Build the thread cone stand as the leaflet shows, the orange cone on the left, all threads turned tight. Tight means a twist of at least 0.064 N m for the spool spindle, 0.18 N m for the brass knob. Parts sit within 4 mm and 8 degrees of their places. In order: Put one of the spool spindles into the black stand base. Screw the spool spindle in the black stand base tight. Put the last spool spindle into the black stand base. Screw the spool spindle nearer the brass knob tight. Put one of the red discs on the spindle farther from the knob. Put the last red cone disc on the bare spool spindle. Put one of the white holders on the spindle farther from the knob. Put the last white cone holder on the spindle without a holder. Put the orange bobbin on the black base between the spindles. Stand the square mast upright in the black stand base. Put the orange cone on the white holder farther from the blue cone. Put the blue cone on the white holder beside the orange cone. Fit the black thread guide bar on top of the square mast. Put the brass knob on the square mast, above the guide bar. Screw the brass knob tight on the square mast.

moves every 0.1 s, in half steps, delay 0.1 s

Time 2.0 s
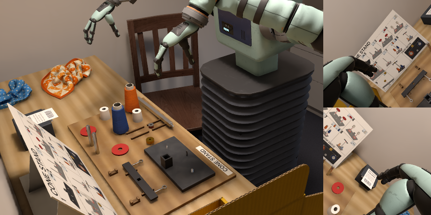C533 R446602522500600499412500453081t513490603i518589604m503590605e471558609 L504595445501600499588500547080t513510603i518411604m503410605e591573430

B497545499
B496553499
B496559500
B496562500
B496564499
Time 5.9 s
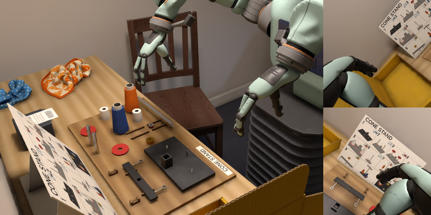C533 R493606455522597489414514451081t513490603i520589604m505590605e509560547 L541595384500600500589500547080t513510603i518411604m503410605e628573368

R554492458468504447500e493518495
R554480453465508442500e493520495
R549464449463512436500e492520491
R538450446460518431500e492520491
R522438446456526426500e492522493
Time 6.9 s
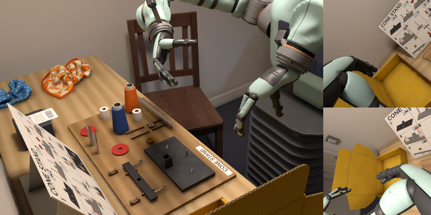C533 R505581426566490426450568446081t513490603i520589604m506590605e505569544 L541595384500600500589500547080t513510603i518411604m503410605e629573368

R381472497471562406500e492532493
R359494511475568397500
R337512533472574378500
R324538559464580357500
R338558579456580350500e493536492
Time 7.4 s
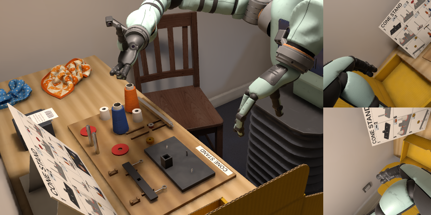C533 R467574426476444421494582443081t513490603i520589604m506590605e504576543 L541595384500600500589500547080t513510603i518411604m503410605e629573368

R369574589447578355500e495542499
R402586591446574365500e495534496
R431594588446572374500e496526493
R459594581447572383500
R484590569450568393500
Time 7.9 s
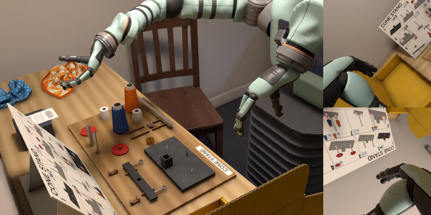C533 R432595448403508478523532408081t513490603i520589604m506590605e502584543 L541595384500600500589500547080t513510603i518411604m503410605e629573368

R500582557456564403500
R512570549462560413500
R520558539467554422500
R525548532473548433500
R526538525477542444500e497520495
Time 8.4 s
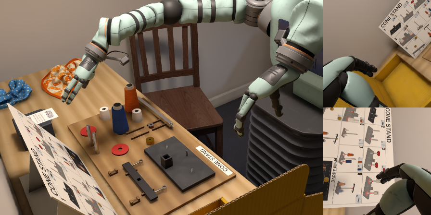C533 R432622466454588508465490407081t513490603i520589604m506590605e502590544 L541595384500600500589500547080t513510603i518411604m503410605e629573368

R523528519482536453500e499520494
R520520514487528461500
R515510510491520473500
R511506507495512482500
R507500505496506493500
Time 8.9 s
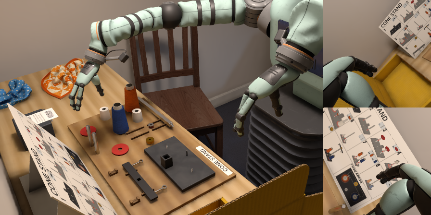C533 R438631471497600501435499424081t513490603i520589604m506590605e502593544 L541595384500600500589500547080t513510603i518411604m503410605e629573368

R504498502499502498500
hold
hold
hold
hold
